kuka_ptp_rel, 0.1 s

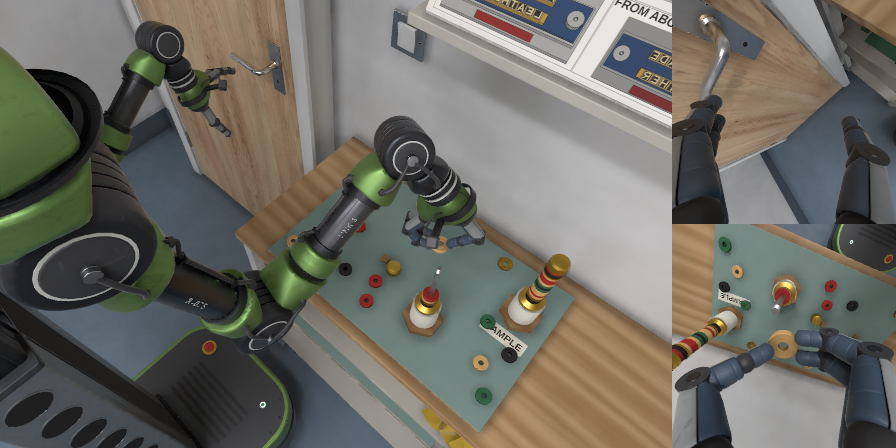R joints 12 12 121 -34 -100 -144, 504 -386 1074, 4 -7 -100, -42 91 -8, 20, tips 0 -18 129, 12 19 131, -12 18 131. L joints 9 0 121 18 -116 28, 530 258 998, 64 10 -76, -61 -53 -59, 126, tips 0 75 145, 12 -74 147, -12 -74 147. Torso joints 702. Base. Camera 80 -552 1775, 39 39 -83, 68 -73 -2

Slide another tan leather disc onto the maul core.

R: PTP_REL {A1 0.40, A2 -0.39, A3 0.40, A4 0.26, A5 0.62, A6 -0.04}
R: GRIP(5.1)
